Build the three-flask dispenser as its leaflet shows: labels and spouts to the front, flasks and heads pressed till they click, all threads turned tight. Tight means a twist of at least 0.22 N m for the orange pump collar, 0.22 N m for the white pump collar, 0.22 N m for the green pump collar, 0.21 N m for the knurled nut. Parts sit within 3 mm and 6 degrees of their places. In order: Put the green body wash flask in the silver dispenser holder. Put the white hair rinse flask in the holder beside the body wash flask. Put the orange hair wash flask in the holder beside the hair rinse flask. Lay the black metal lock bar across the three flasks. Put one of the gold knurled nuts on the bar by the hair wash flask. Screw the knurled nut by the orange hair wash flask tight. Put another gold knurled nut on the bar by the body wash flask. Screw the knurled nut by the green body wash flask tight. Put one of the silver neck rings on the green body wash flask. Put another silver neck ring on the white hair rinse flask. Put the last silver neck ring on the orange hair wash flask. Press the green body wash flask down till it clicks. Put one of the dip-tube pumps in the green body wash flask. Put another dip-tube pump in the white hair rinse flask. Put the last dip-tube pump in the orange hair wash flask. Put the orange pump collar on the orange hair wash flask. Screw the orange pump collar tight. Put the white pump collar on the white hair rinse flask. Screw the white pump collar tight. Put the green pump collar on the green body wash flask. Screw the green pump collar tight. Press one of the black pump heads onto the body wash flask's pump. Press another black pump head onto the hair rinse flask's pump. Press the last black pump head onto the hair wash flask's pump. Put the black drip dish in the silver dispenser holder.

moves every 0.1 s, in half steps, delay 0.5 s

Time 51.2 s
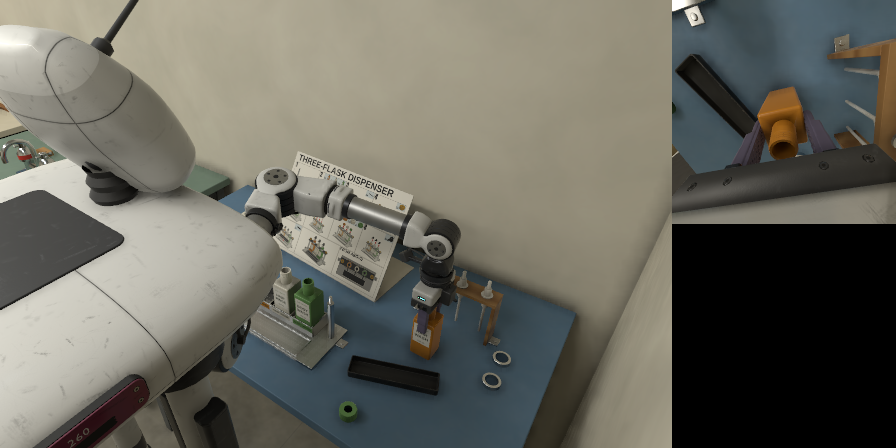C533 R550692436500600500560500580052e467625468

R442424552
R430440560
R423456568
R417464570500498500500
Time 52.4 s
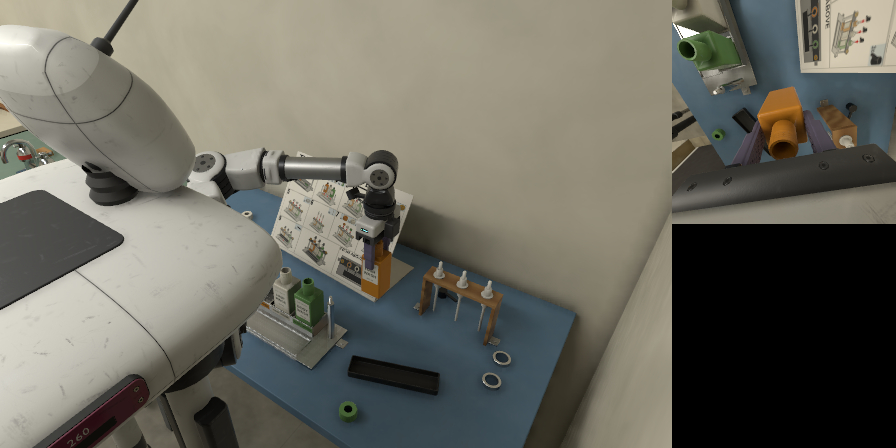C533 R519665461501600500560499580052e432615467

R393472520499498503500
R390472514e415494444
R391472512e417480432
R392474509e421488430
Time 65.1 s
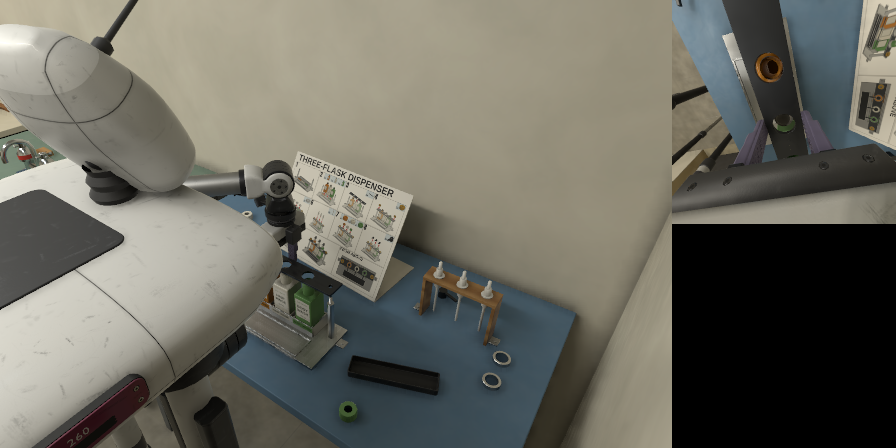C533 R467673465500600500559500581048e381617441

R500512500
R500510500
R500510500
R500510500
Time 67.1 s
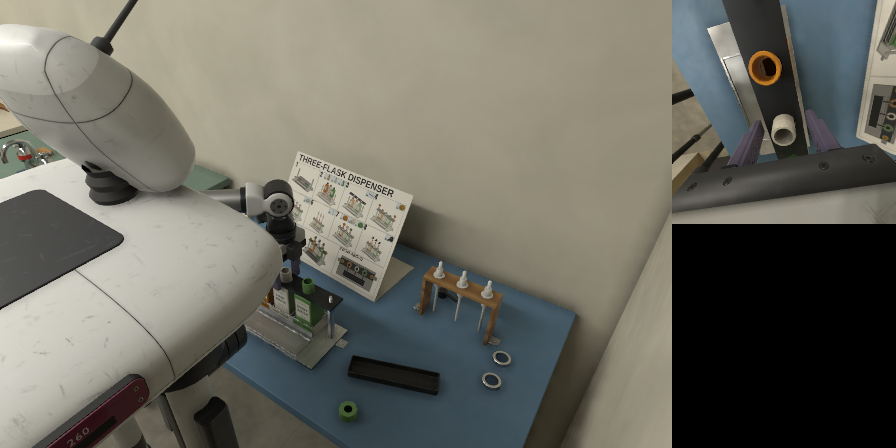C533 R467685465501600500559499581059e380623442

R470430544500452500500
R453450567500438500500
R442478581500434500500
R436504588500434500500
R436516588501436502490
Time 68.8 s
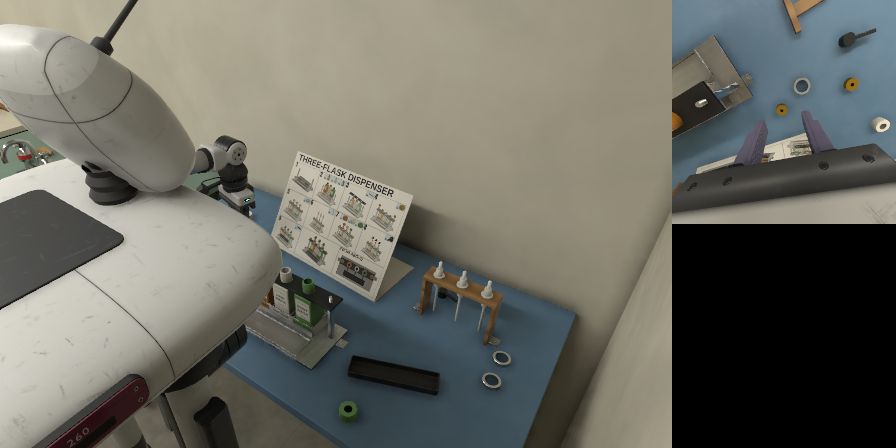C533 R430679515500600500431500573049e379618439

R458576563501436502500
R468586550501440502500
R483580530501456502500
R493562514503476501500
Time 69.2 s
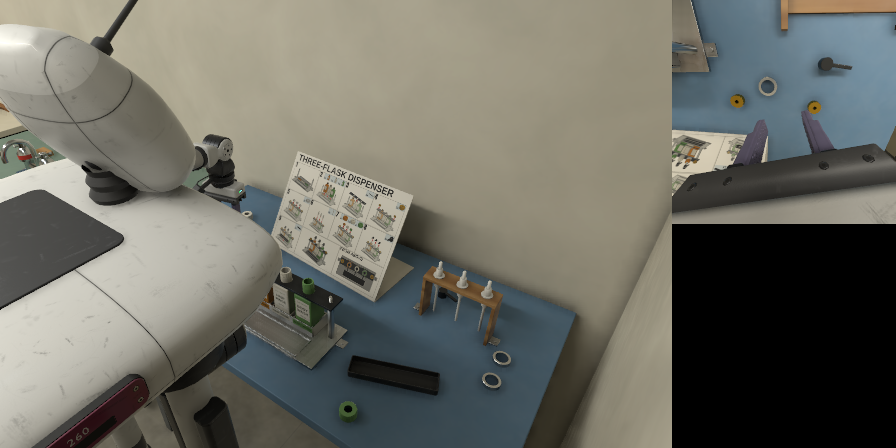C533 R419684530500600500408500540049e385622447

R500534504
R501512502502498499500
R500502500500500500500
hold
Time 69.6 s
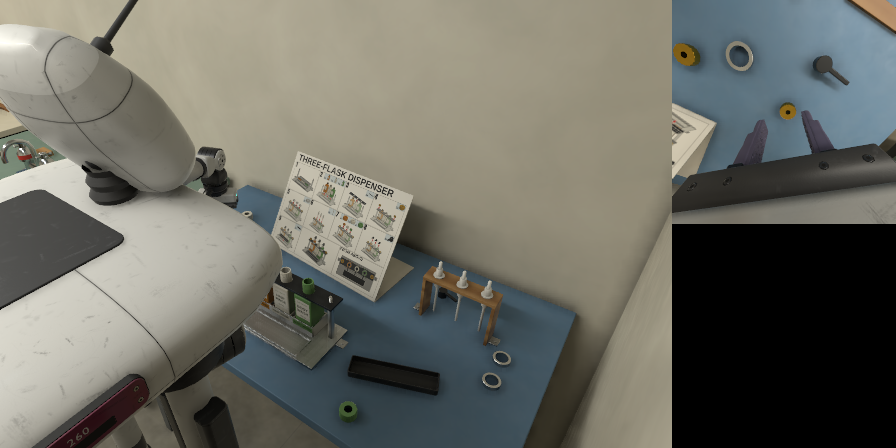C533 R409701543500600499400500491049e393632455

R500502500
R500514500
R498526501
R498534501
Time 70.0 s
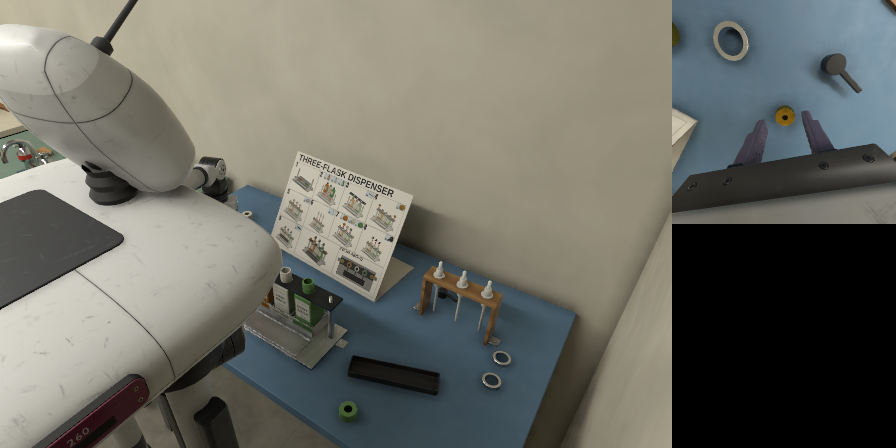C533 R408707544500600500401500484049e394636456

R500530500
R500518500
hold
R500500500
hold
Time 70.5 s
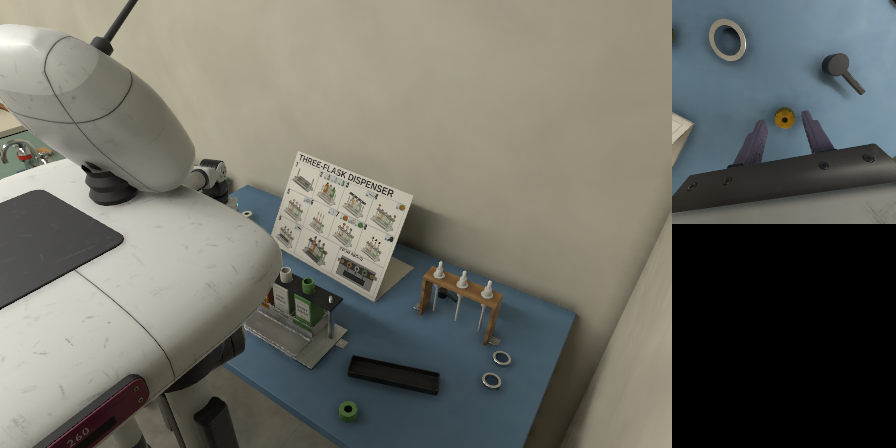C533 R408710544500600500401500484049e394638457

R500500500500500500460
R500500500500500500460
R500500500500500500460
hold
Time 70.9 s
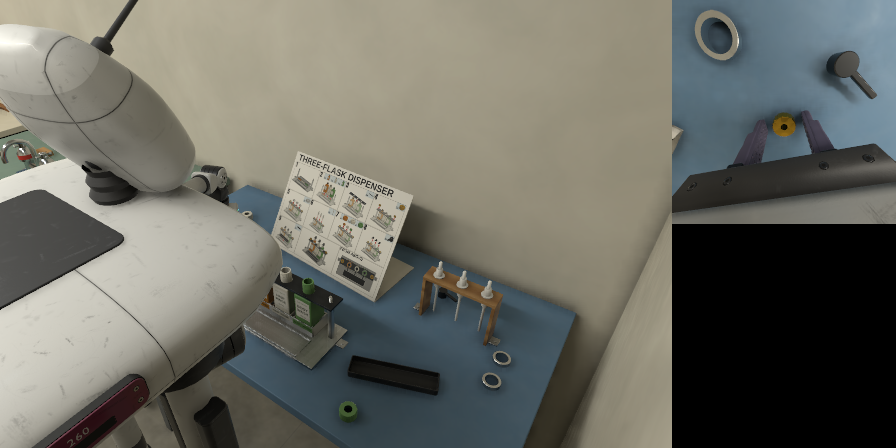C533 R408714544500600500401500485049e394640457

hold
hold
hold
R500500500500500500460
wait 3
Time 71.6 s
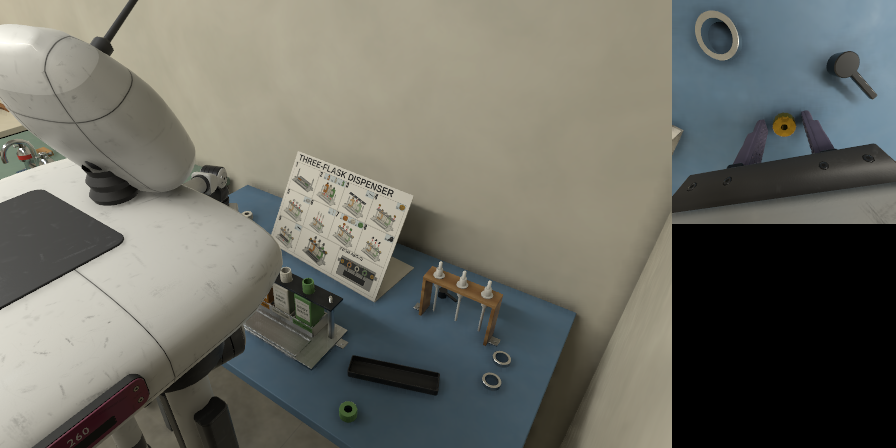C533 R408714544500600500401500484047e394640457

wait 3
R501478497500496500500
R505456491500492500500
R514436472500476500500
R525432449500460500500
R533438432500450500500
R538448424500450500500
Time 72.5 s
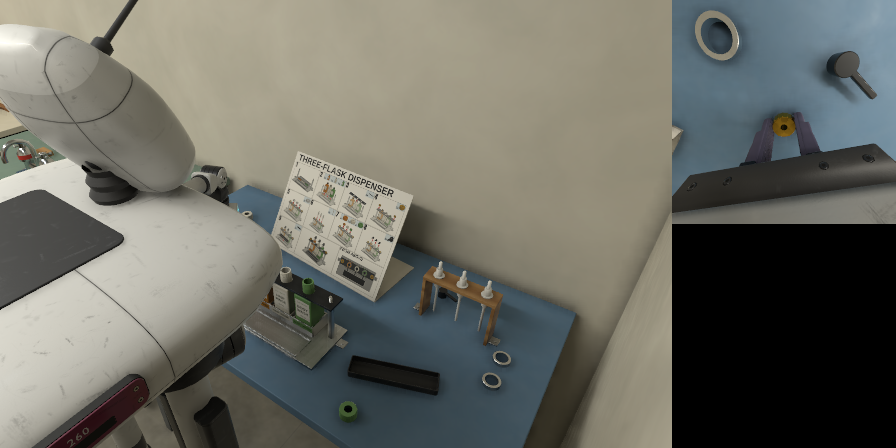C533 R408714544500600500401500484029e394640457

R540454418500450500500
R542456418498450501500
R544456417497448499500
R545458419499448498500
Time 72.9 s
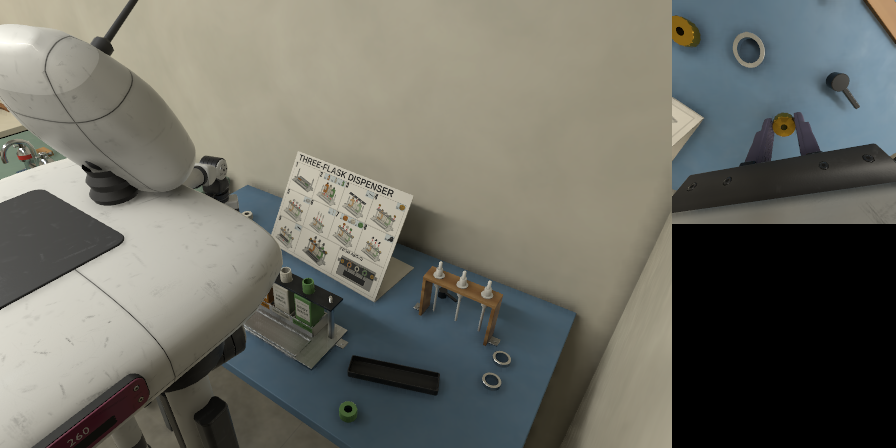C533 R411703539500600500405500469029e389632453

R542458418499448498500e477468458
R542458418498450501500e472492462
R542456418498450501500e472504467
R543458419500448500500e473512470
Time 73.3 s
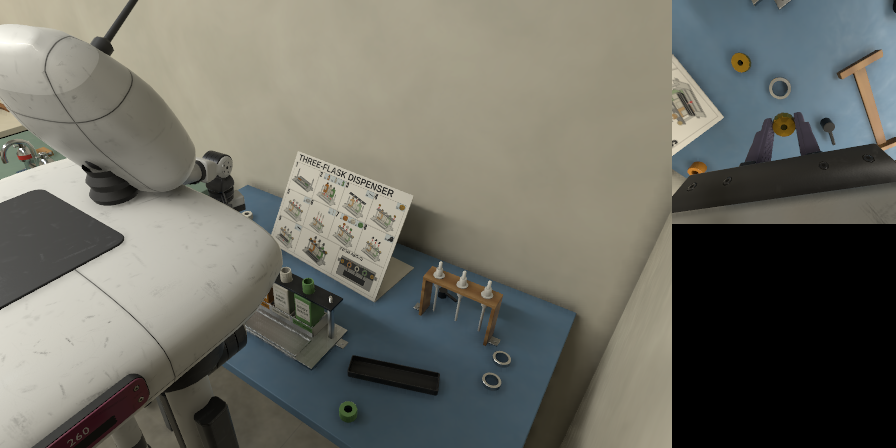C533 R419693523499600501421500438029e382620443

R543458419499448498500e478504470
R542464422499452498500e480508476
R535480436500466500500e487508486
R523498454498480501500
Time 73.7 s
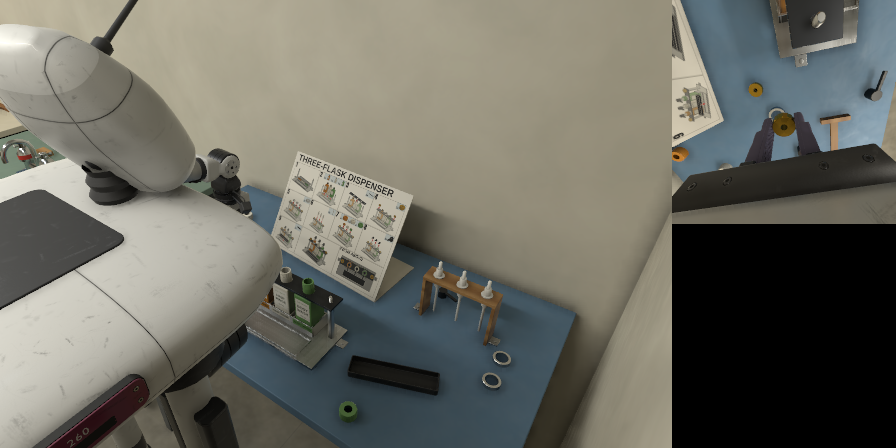C533 R428684507500600500448500414029e377613434

R514504476
R505502491
hold
hold
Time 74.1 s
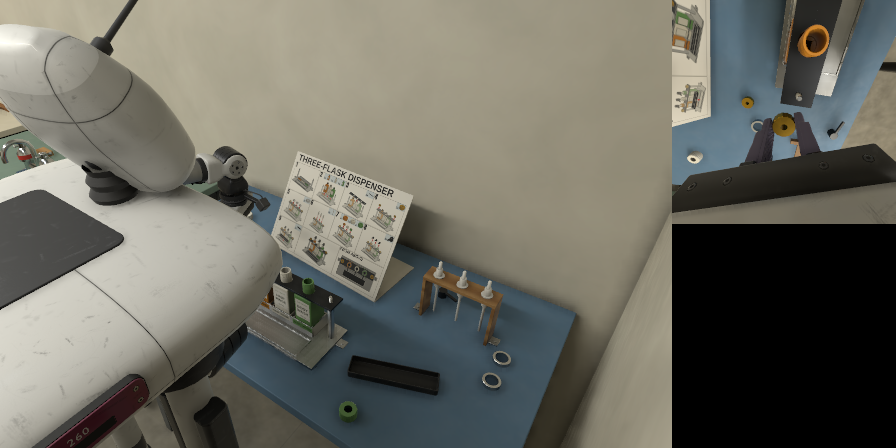C533 R436676491500600501481501402029e372614428

R501508502
R501514502
R500518500
R500518500
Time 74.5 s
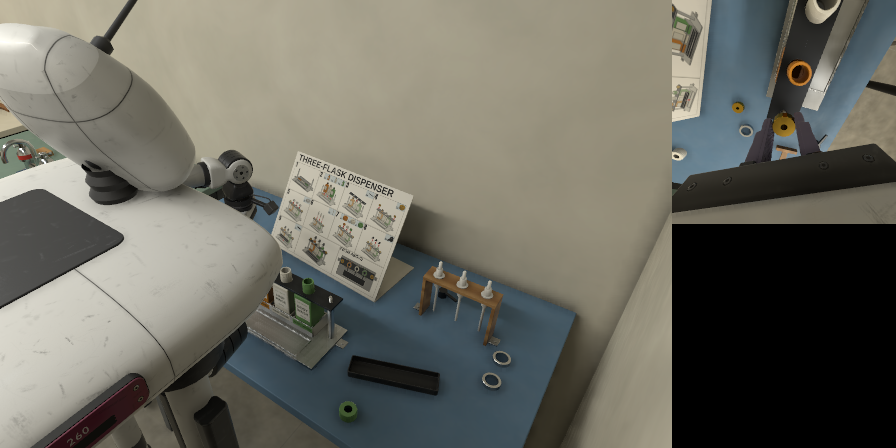C533 R440676484500600500490500401029e371615427

R500520500
R502518499
hold
R502504499
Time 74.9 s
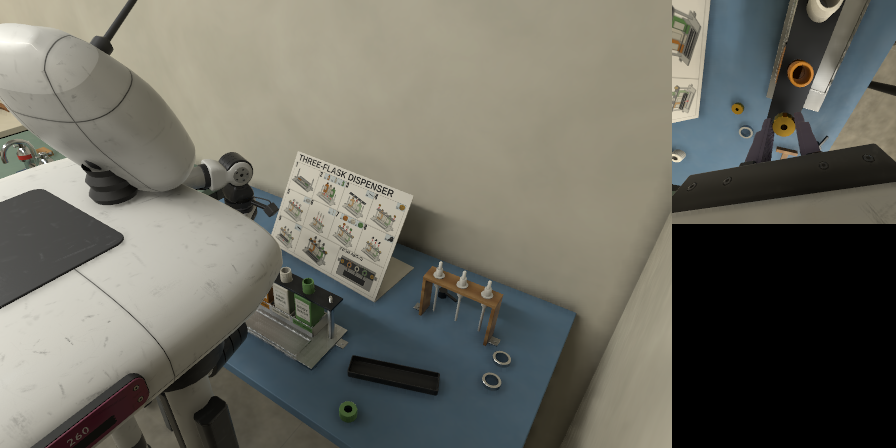C533 R440678485500600500489500401029e371615427

hold
hold
R502504499502508499500
R502504499501522497500
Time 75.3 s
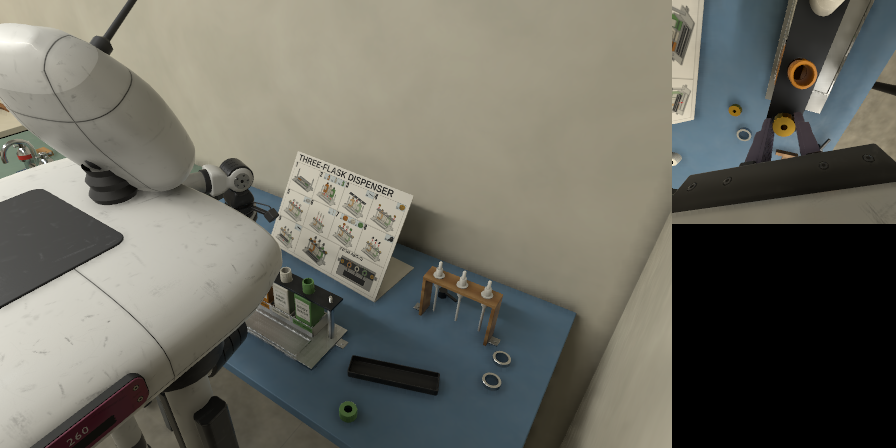C533 R440681485499600500490500401029e371617428

R504504500499548498500
R504504500499572498500
R504504500499596498500
R503504501499612498500
R504504500499620498500e494538507
R504504500497620499500
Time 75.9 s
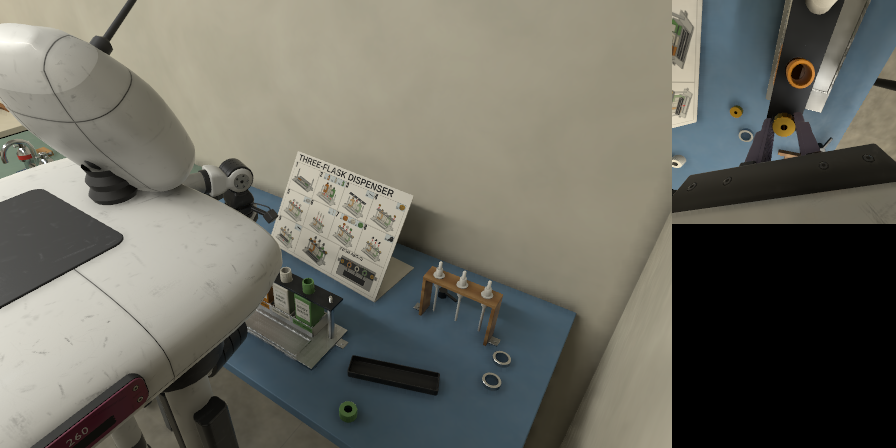C533 R440681485500600500483500401029e371617427

R504504500497620499500
R504504500497620499500
R504504500499620498500
R504504500499622498500
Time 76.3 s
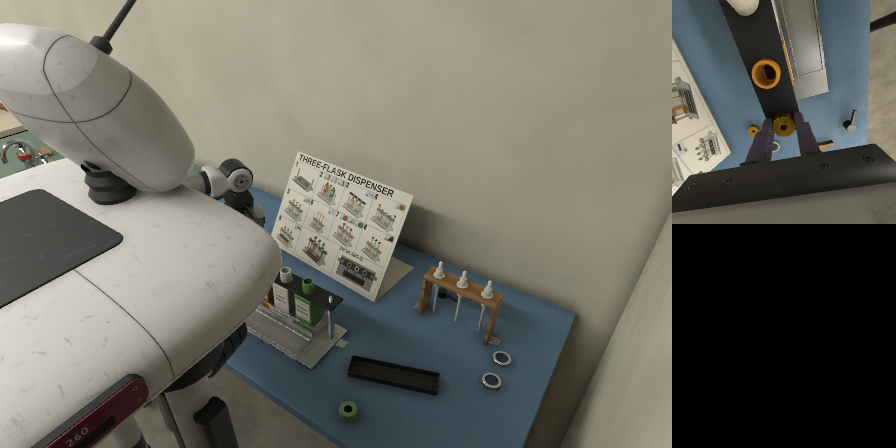C533 R440681485500600500430500429029e370622428

R504504500499622498500
R504504500497620499500e502532510
R504504500497620499500
R504504500497620499500
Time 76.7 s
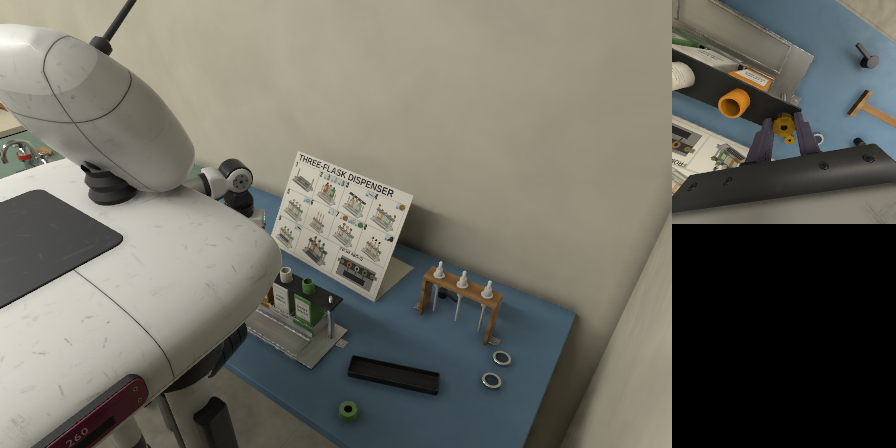C533 R439681485500600500400500504029e369628429

R504504500499622498500
R504504500499622498500
R504504500497620499500e499488498
R504504500497620499500
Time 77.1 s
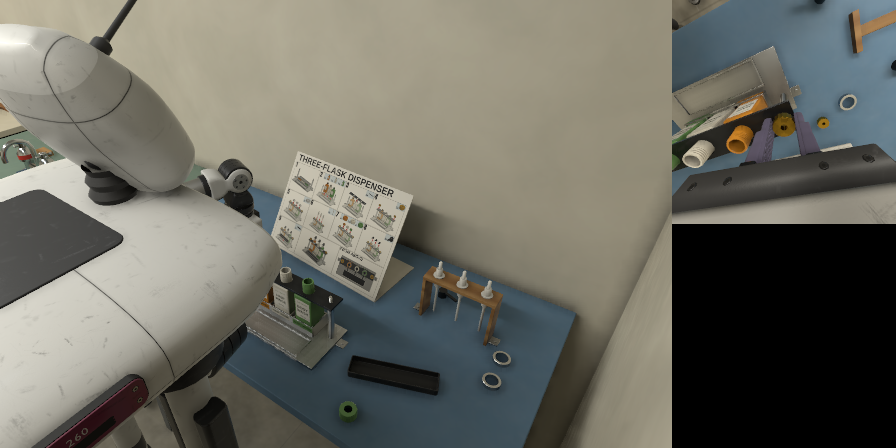C533 R439681485500600500436500577029e369632430

R504504500497620499500
R504504500497622499500
R504502500497620499500
R504504500497620499500e503486501
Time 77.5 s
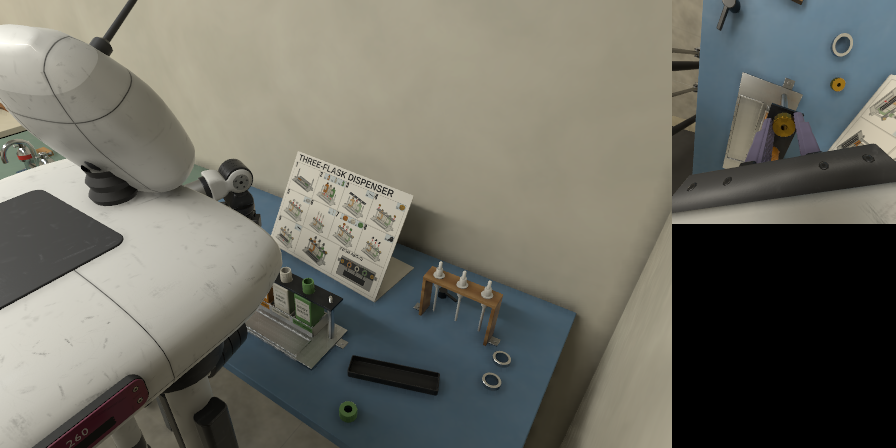C533 R439681485499600501515499599029e369637431

R504504500497620499500
R504504500498618501500
R504502500498606501500
R504504500498586501510
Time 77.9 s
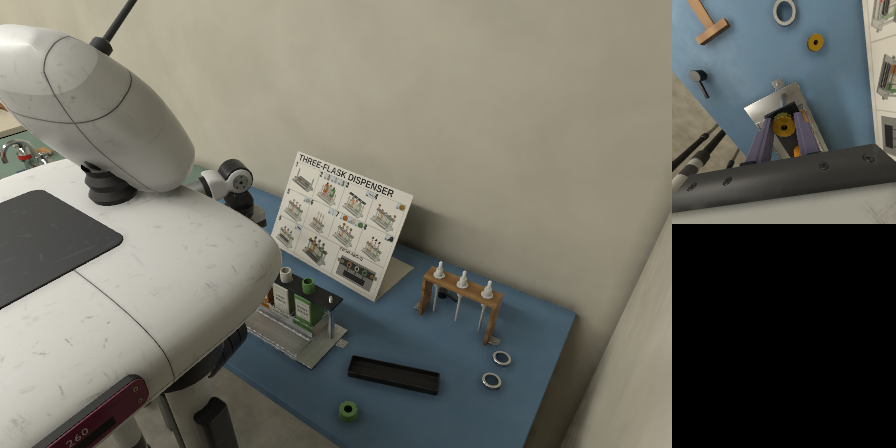C533 R439681485500600501577500564029e369636431

R504504500500544500509
R504504500500500500500
R504504500500458500500
R500500500500430500500
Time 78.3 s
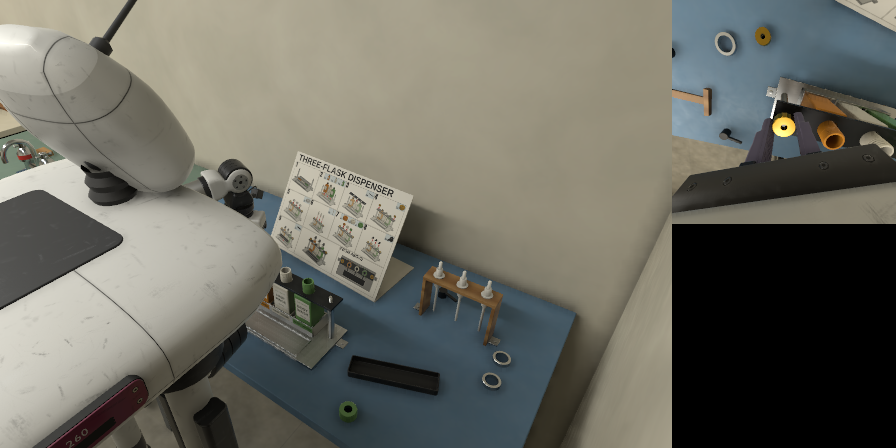C533 R439681485500600500597500477029e369636431

R497498499500408500500
R500498500500396500500
R500500500500390500500
R500500500501390502500
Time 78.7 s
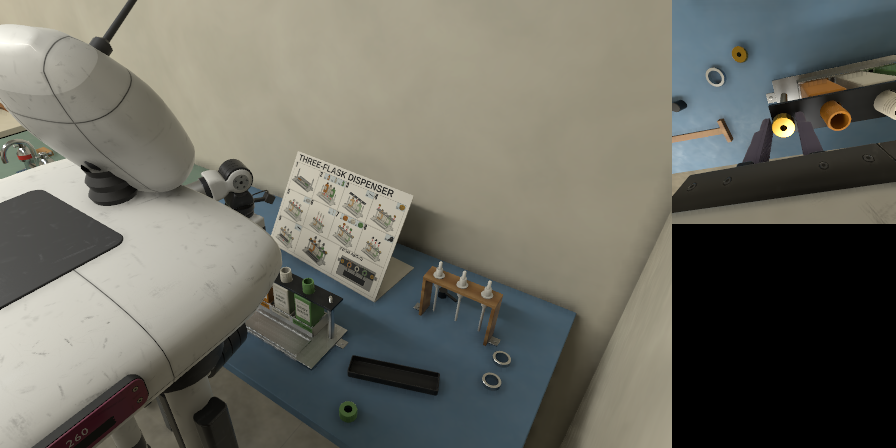C533 R440682485500600500584500445039e369637431

R500500500503390501500
R500500500502390499500
R500500500500388500500
R500498500500388500500
